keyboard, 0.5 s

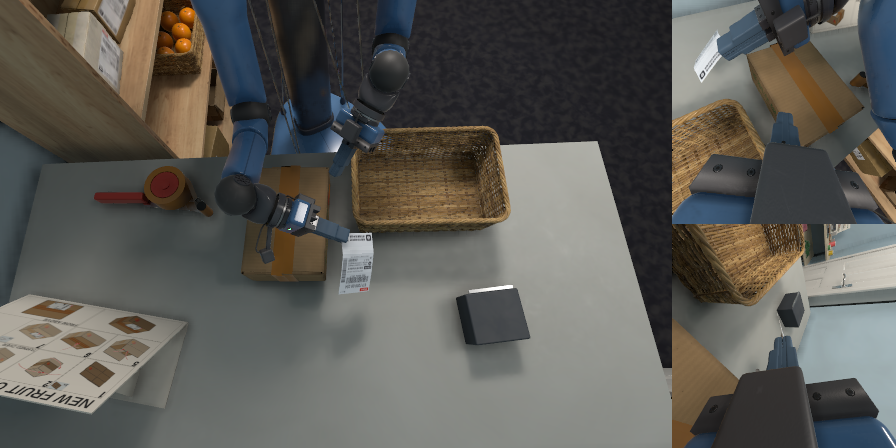R -8 693 193, 87 44 -22, 42 -90 -12, 0. L -19 698 343, -47 64 -60, -78 2 63, 0. Base. Camera 879, -3 95 30, 100 3 0

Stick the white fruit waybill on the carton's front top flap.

R> a109 r5 w72 k1 e4 l5 L> a27 f3 s16 i1 e11 l1
